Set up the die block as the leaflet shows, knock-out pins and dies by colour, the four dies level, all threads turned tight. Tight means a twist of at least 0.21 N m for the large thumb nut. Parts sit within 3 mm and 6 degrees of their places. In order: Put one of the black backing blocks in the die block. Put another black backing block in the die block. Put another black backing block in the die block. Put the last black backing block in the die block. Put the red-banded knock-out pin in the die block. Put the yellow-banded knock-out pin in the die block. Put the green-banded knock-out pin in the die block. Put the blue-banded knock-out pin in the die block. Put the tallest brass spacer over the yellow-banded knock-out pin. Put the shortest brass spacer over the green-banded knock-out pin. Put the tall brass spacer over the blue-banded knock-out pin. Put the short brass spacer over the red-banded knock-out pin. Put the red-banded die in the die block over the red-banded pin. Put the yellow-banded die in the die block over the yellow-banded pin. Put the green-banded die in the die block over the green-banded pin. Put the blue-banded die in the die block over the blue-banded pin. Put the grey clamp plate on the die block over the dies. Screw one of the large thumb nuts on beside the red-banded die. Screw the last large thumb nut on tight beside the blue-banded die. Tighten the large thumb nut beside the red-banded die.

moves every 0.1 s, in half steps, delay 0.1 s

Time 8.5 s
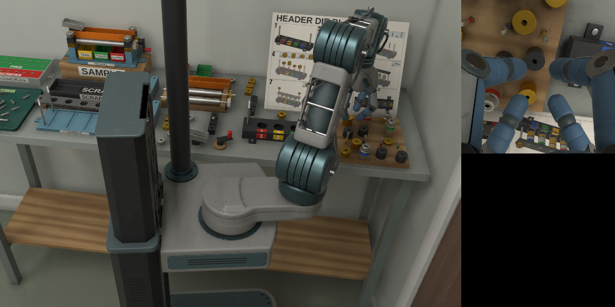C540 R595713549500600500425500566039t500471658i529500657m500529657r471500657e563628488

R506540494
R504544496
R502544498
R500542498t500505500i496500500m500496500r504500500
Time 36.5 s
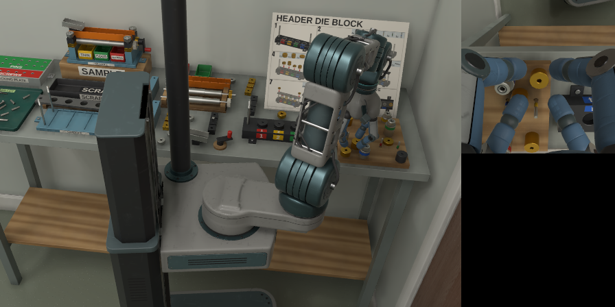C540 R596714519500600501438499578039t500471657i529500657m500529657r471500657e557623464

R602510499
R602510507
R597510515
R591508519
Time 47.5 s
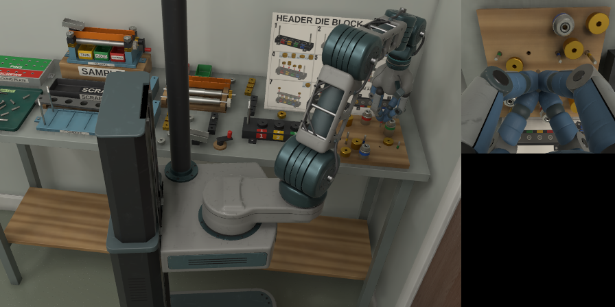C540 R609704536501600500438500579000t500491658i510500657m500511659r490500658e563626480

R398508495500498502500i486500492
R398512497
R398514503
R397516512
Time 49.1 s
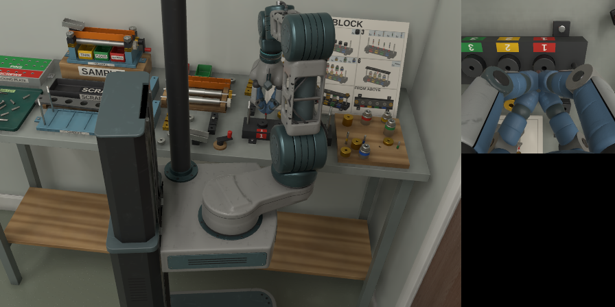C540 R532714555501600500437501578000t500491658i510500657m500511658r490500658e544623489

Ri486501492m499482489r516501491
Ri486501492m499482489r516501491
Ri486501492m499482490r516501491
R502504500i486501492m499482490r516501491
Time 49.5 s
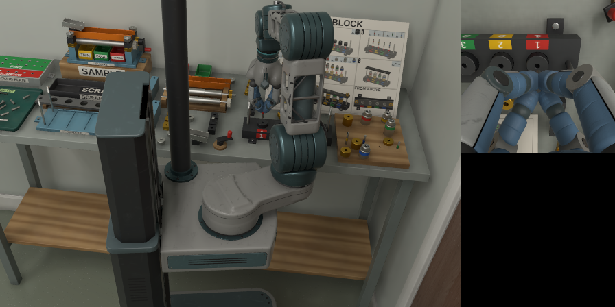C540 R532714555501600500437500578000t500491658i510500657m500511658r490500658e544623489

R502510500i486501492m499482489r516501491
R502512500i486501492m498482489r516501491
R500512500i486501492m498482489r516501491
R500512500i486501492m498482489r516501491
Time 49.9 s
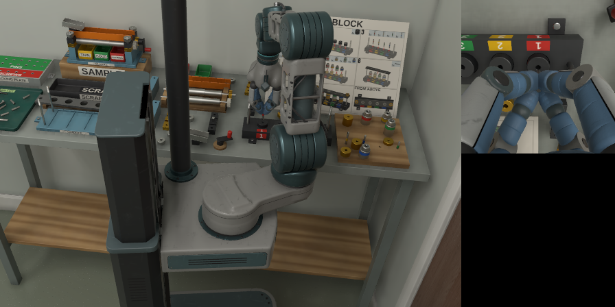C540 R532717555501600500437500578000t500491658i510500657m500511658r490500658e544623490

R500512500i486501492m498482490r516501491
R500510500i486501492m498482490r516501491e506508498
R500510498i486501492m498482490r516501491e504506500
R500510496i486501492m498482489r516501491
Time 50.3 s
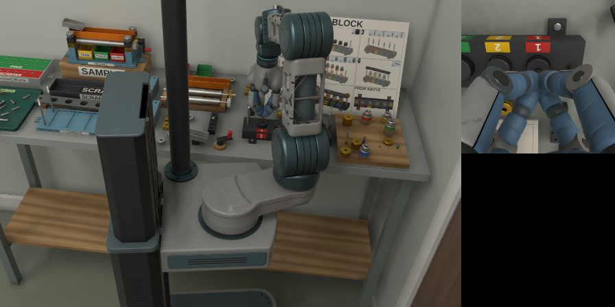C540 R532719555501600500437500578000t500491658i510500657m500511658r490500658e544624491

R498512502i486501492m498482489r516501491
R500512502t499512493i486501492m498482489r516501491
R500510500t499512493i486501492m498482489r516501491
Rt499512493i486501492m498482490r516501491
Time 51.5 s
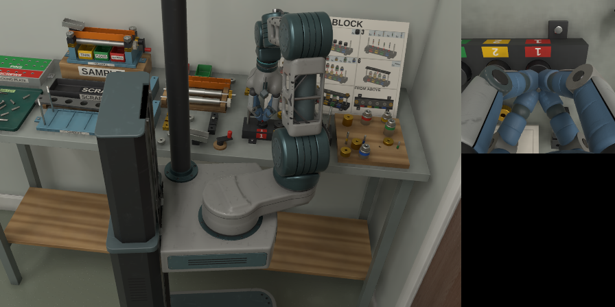C540 R532721555501600500438500578004t500489658i512500658m500513659r488500658e544624492

Rt500490499i509500499m500508499r491500499
Rt500493499i506500500m500505499r494500500
Rr497500500
R500494500t500501500m500500499
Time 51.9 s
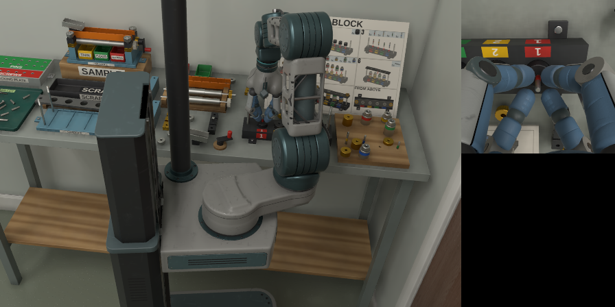C540 R532722555501600500438500578019t500481657i518500657m500519658r481500658e544624492

R500470500500498500500t500501500m500499500
R509446493
R534444472i499500500
R562456452
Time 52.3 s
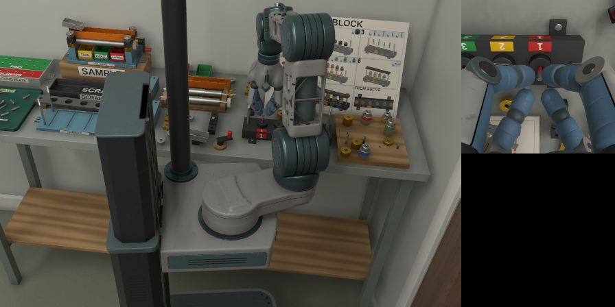C540 R535713553501600500437500578017t500482657i519500658m500518658r482500657e546623486

R578472442500502502500
R585484440
R590490446500502500500
R593492457
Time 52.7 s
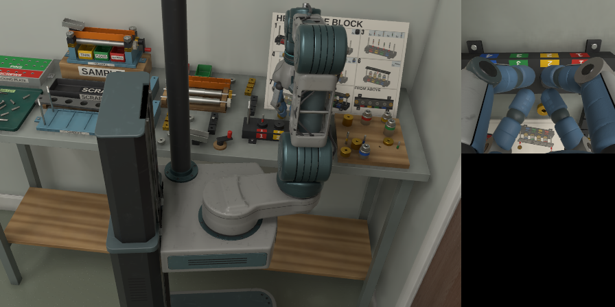C540 R553708541500600501438499578017t500482657i518500658m500518658r482500657e549622471

R598492471498502500500
R601492485
R604492498500502498500
R604496506500504498500
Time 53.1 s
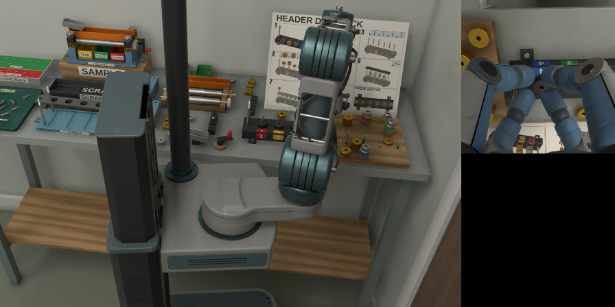C540 R575706537499600500439499579017t500482657i518500658m500518658r482500657e553623471

R595512511
R583530512
R555540510500502498500
R526540506
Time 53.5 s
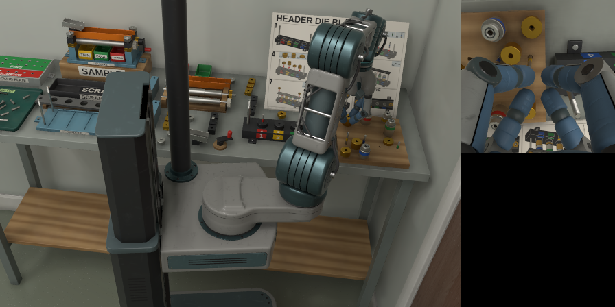C540 R593711539499600500440500580017t500482657i518500657m500518658r482500657e559625479

R506524502
hold
hold
R500500502
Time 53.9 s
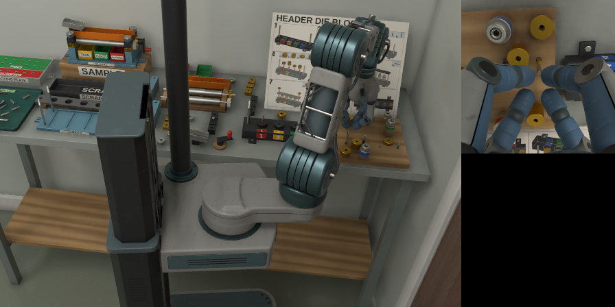C540 R594714540500600500440500580017t500482657i518500657m500518658r482500657e560626480

R500504502502502500500
R498514500502504500500
R498526500500506500500
R498534500
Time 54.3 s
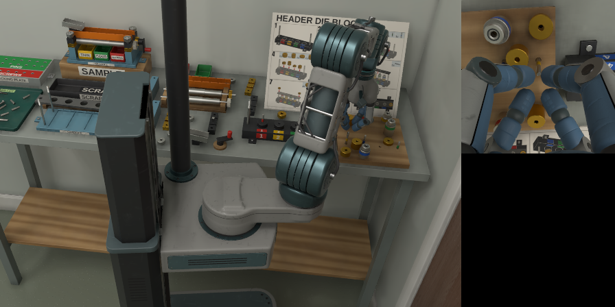C540 R594717540500600501443499582017t500482657i518500657m500518658r482500657e561626481

R498536500500502500500t500505500i495500500m500495500r505500500
R500530500
R500522500i495500500m500495500r505500500
R500510500t500505500i495500500m500494500r505500500
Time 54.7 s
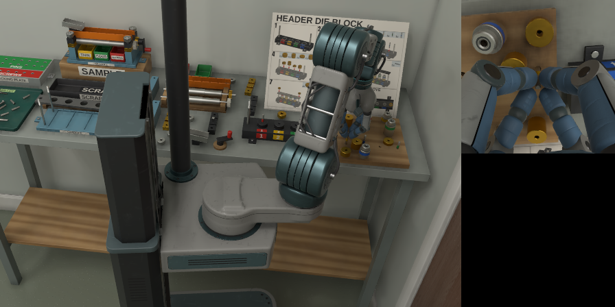C540 R593724540500600500443499582008t500487657i513500658m500514658r486500658e562627483

Rt500505500i495500500m500494500r505500500
Rt500505500i494500500m500494500r505500500
R500500500t500501499i494500499m500498499r506500499
Rt500504498i495500497m500493496r506500497
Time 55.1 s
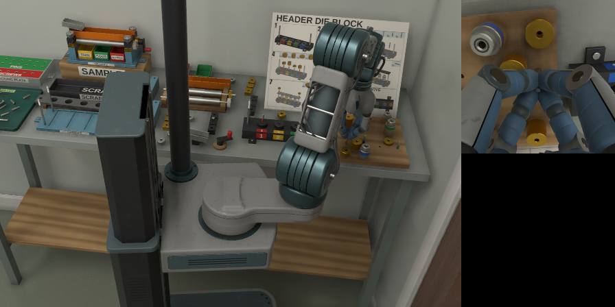C540 R593724540500600501443499582003t500489658i510500659m500511659r489500659e562627483

Rt500507495i489500493m500487492r511500493
R500494500t500511494i484500490m500482490r516500490
R500470500m500483490
R500444500i485500491
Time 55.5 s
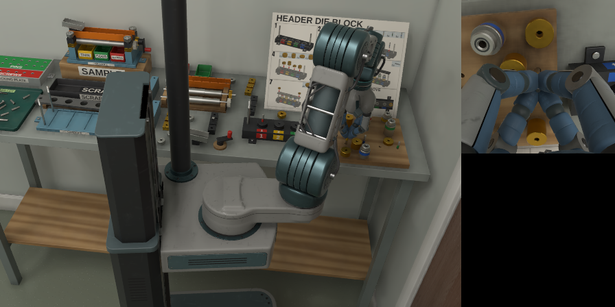C540 R593722540500600501443499582001t500490657i510500658m500510658r490500657e561627482

R500420500
R494410500
R470422494
R445446490
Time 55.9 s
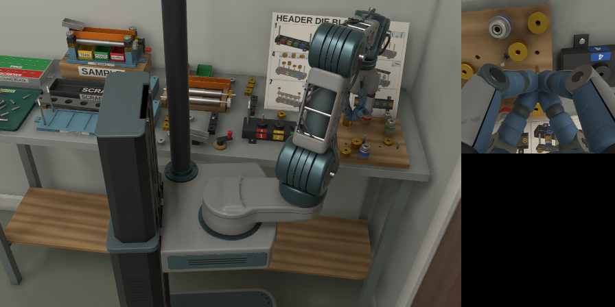C540 R591704539500600501444499583001t500490657i509500658m500510658r490500658e557624477

R421480488498498500500
R407506489
R404520503
R406524519500498502500
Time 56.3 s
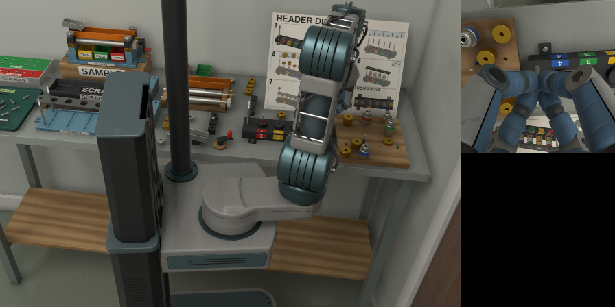C540 R572704538501600501443500582001t500490657i509500658m500510658r490500658e551622470

R409524535
R412522548
R420522554500498500500
R430520555
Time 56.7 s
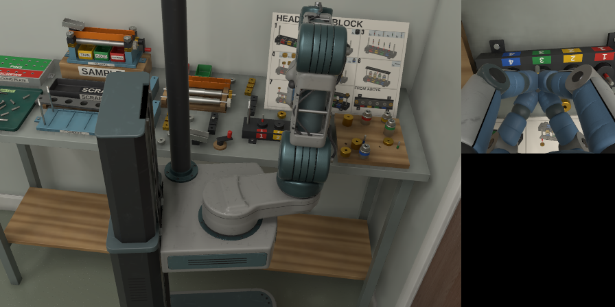C540 R553709547501600500442500581001t500490657i509500658m500510658r490500658e549622478

R446516546
R463510533
R481504517502498502500
hold
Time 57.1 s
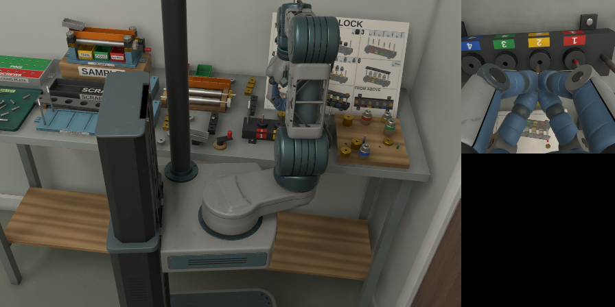C540 R544711554500600500441500581001t500490657i509500658m500510658r490500658e547623486

hold
hold
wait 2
R502502500
R502508500
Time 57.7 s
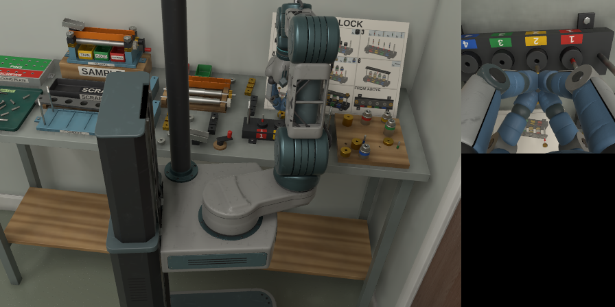C540 R544711554500600501441499581001t500490657i509500658m500510658r490500658e547623485

R500512500
R500512498
R500510498
R500510500
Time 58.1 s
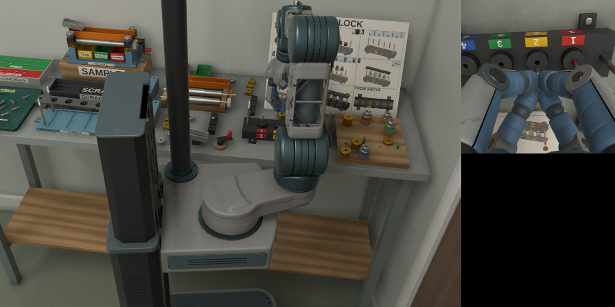C540 R545714554500600501441499581001t500490657i509500658m500510658r490500658e547623486

R500512500
R500512500
R500510498
R500510500
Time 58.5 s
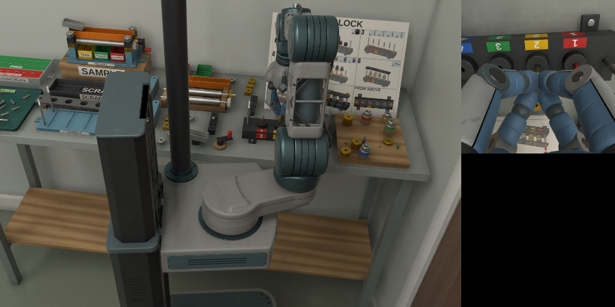C540 R545716554500600501441499581001t500490657i509500658m500510658r490500658e547623487

R500510500
R500512500
R500510500
R500506500
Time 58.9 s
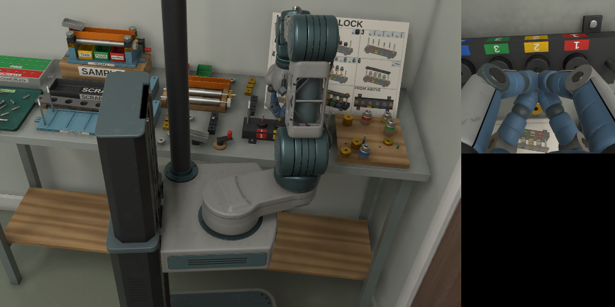C540 R545718554500600501441499581001t500490657i509500658m500510658r490500658e547624488

hold
hold
R500500500500502500500t500506497i489500494m500489494r511500494
Rt500502499i497500498m500497498r503500498
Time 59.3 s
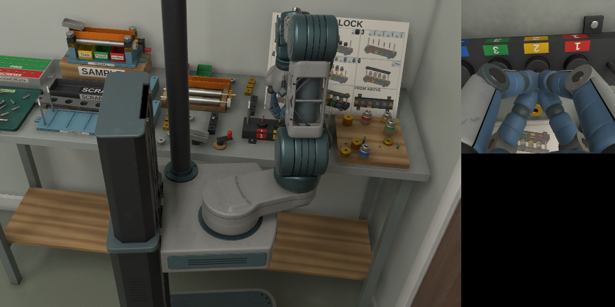C540 R545719554500600501441499581001t500490657i509500658m500510658r490500657e547624488

R500500500500502500500t500499500i501500500m500501500r499500500
Rt500497500i503500500m500503500r497500500
Rt500495500i506500500m500506500r495500500
Rt500492500i508500499m500508499r493500499
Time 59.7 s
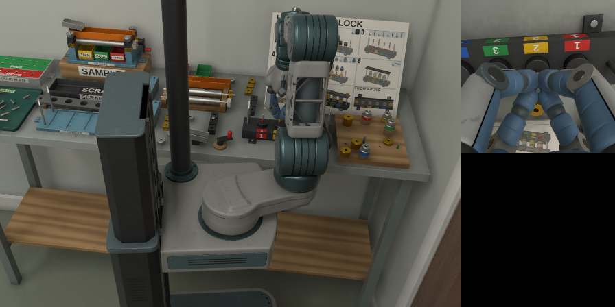C540 R545719554500600501442499581005t500488657i512500658m500512658r488500658e547624488

Rt500494500i506500499m500506499
Rt500497500i503500500m500503500r497500500
hold
R502498500
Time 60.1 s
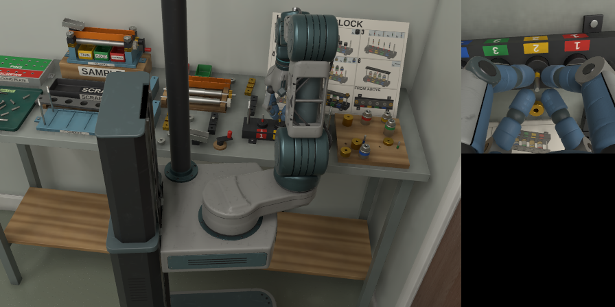C540 R545719554500600501442499581018t500482657i518500657m500519657r482500657e547624488

R504476498500506500500
R510450495500510500500
R529438482500514500500
R554442468498516500500
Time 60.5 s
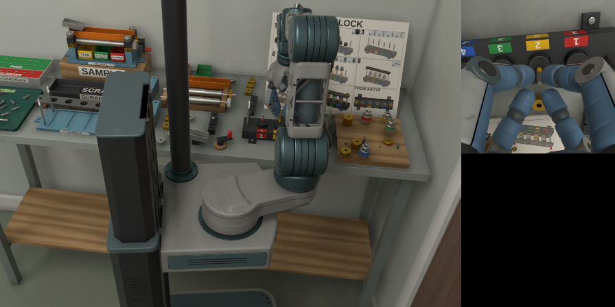C540 R546712553500600501446499584018t500482657i518500658m500519658r482500658e548623483

R573462457498516500500
R584484454500516500500
R588504452500518500500
R590514454498518500500
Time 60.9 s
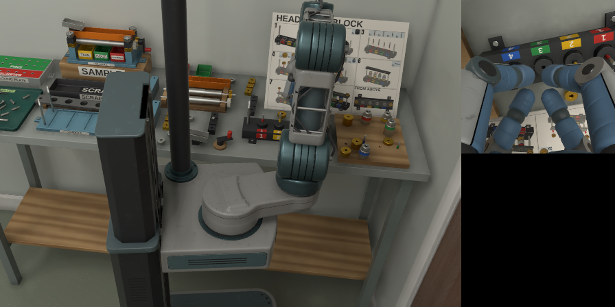C540 R563705544500600501457499590018t500482657i518500658m500519658r482500658e550622474

R593518461498516500500e523504488
R595518469500516498500
R596518475500516498500
R597518483500516498500
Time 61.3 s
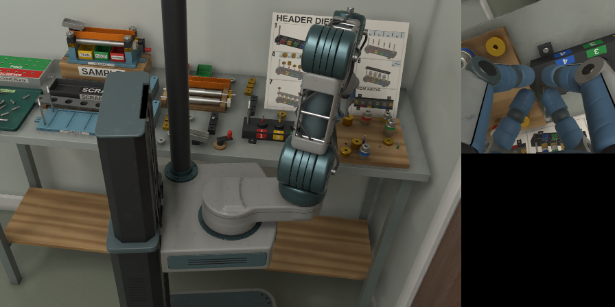C540 R583709536500600500469500595018t500482657i518500658m500519658r482500658e556624474

R599518487500516498500
R601518489500518498500
R600518497500518500500
R600518501500516500500
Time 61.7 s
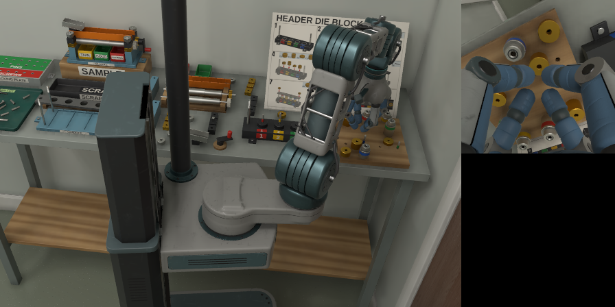C540 R605713534500600500481500598018t500482657i518500658m500519658r482500658e565627480

R598518503500516498500
R592516507500518498500
R574512507500518498500
R554510506500516498500
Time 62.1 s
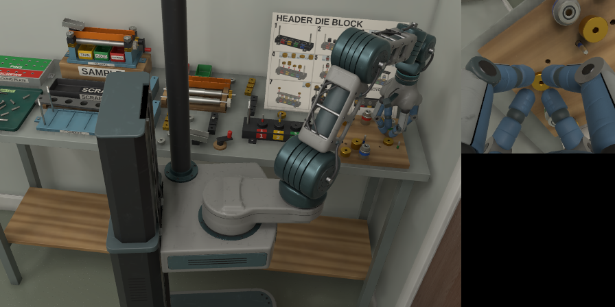C540 R625717535499600500494500600018t500482657i518500658m500519658r482500658e577634488

R528504504
R510502503500504498500
hold
hold
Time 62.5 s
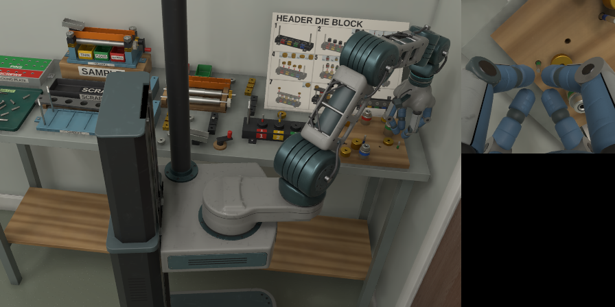C540 R631718536499600500500500600018t500482657i518500658m500519658r482500658e579635489

R498512500
R498528500
R498540500
R500542500t500504500i495500500m500494500r505500500
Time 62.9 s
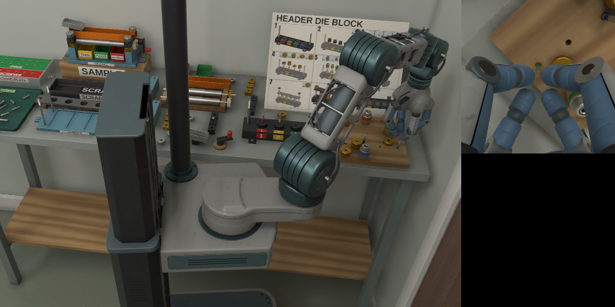C540 R631722536500600500500500600018t500482657i518500658m500519658r482500658e580636490

R500534500
R500526500t500505500i495500500m500494499r505500500
R500514500t500505500i494500500m500494499r505500500
Rt500505500i495500500m500494500r505500500
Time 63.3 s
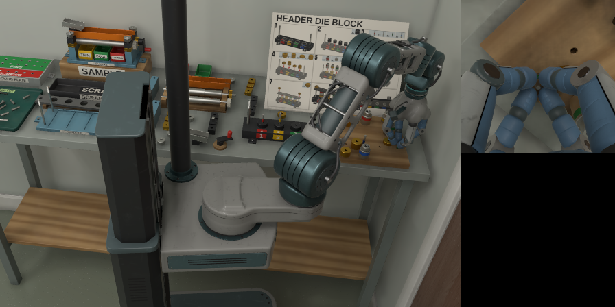C540 R631729536500600500500500600008t500486657i513500658m500513658r486500658e581638491

Rt500505500i494500500m500495500r505500500
Rt500501500i494500500m500499500
Rt500504498i493500496m500494496r507500496
Rt500507495i488500492m500488492r512500492
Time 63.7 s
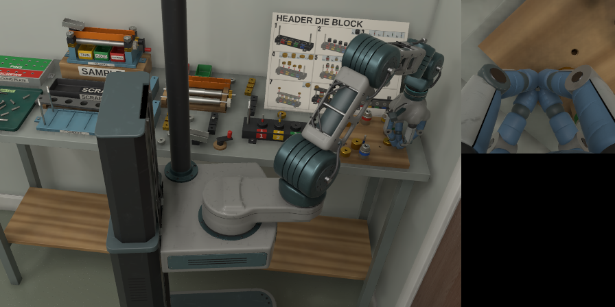C540 R631729536500600500500500600004t500489658i510500659m500511659r489500659e581637491

R500496500t500510494i484500489m500483490r517500490
R500470500r516500490
R500442500i485500491m500485491r515500491
R498416500
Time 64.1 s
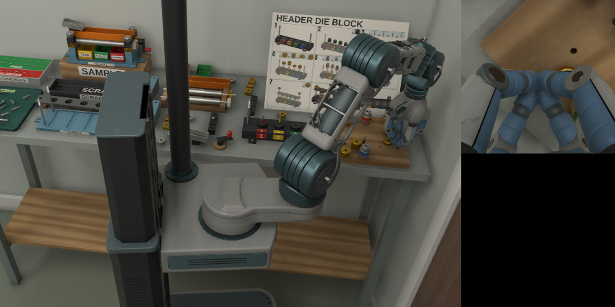C540 R631724536500600500500500600001t500490657i509500658m500510657r490500657e580636490

R494404500500498500500
R466418496500496500500
R434442493500492500500
R410468491500490500500
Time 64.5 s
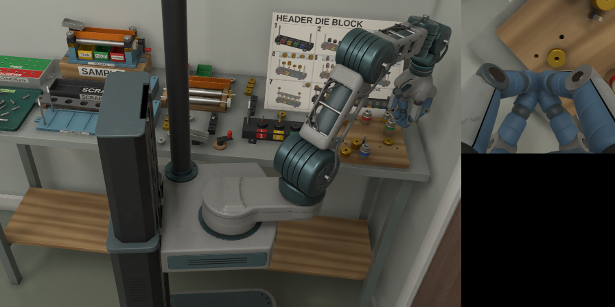C540 R626707535500600500498500600001t500490657i510500658m500510657r490500657e572630485

R398488491500490500500
R394500492500492502500
R392502498500492502500
R391504510498490502500
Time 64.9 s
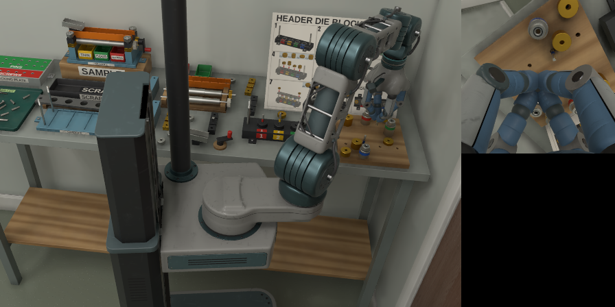C540 R604704533501600501491499600001t500490657i510500658m500510657r490500657e559624476

R394504520498490502500
R397506531500490502500
R401506541500490502500
R404506549500490502500
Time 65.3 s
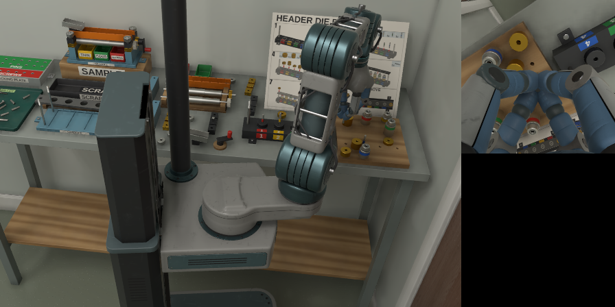C540 R581705538501600500484500599001t500490657i510500658m500510657r490500657e552623474

R408510555500490502500
R416522554500490502500
R426536547500490500500
R450544530500490500500
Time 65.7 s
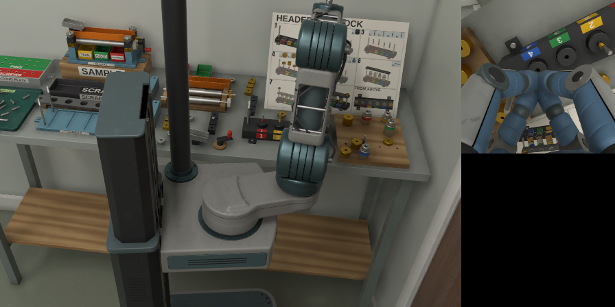C540 R562708549501600500477500597001t500490657i510500658m500510657r490500657e549623482

R475544514500492502500
R494526506
R498508500502498500500
hold
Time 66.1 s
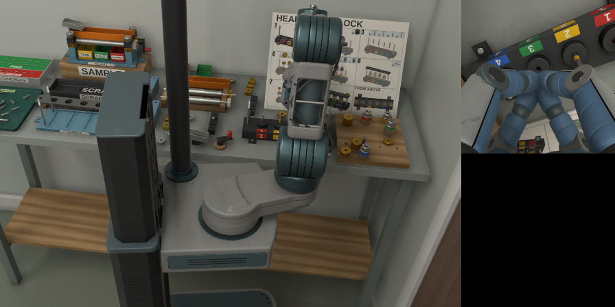C540 R557716552500600500472500596001t500490657i510500658m500510657r490500657e549623486

hold
R502502500
R500506500
R500508500
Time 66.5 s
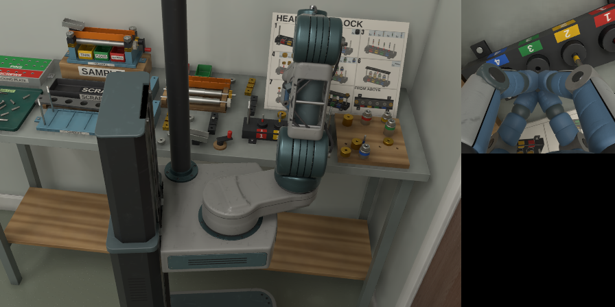C540 R557716552501600500472500596001t500490657i510500658m500510657r490500657e549623486

R500510500
R500512500
R500512500
R500510500
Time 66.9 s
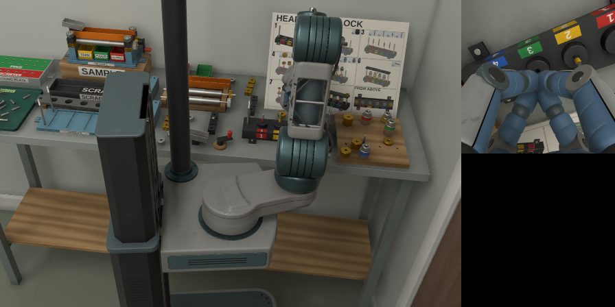C540 R557718552501600500472500596001t500490657i510500658m500510657r490500657e549624487

R500510500
R500512498
R500512498
R500510500
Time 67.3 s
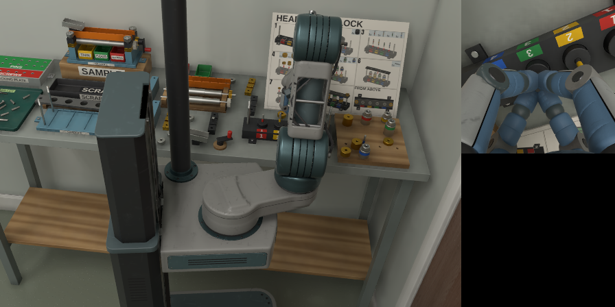C540 R557721552501600500472500596001t500490657i510500658m500509657r490500657e549624488

R500510500e508506505
R500510500
hold
hold
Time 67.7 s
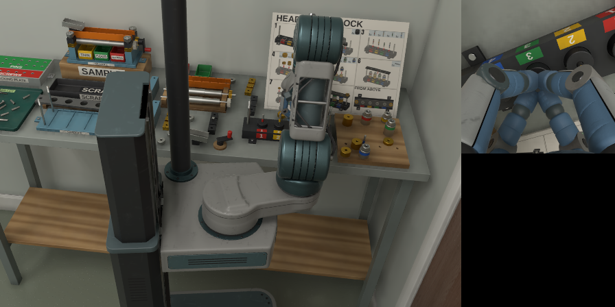C540 R557723552501600500472500596001t500490657i509500658m500510657r490500657e550624488

hold
Rt500508496i486500492m500487493r513500493
R500500500500502500500t500503498i494500497m500494497r506500497
Rt500499500i501500500m500501500r499500500
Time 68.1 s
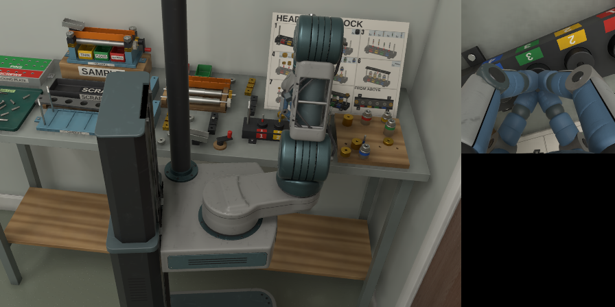C540 R557723552501600500472500596001t500490657i510500658m500510657r490500657e550624488

Rt500497500i503500500m500503500r497500500
Rt500496500i504500500m500504500r496500500
Rt500493500i508500499m500507499r493500499
Rt500495501i506500500m500506500
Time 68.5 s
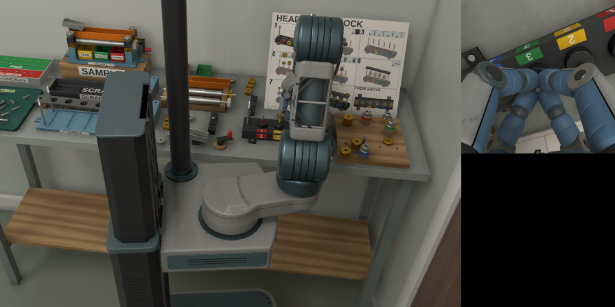C540 R557723552501600500473500596008t500486657i513500658m500513657r487500658e550624488

Rt500497500m500504500r496500500
hold
Rt500501500i499500500m500499500
R500482498500492500500t500502500i496500499m500497499r503500499
